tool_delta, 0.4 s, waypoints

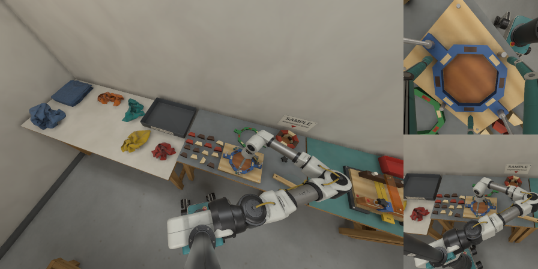R 296 997 341, 1 100 -1, -100 1 4, 175, tips 0 -106 194, 89 51 196, -94 54 192. Base. Camera 1044, 0 87 50, 100 1 0

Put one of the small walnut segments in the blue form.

R500500479t500498498i504502498m501500501 B500500500
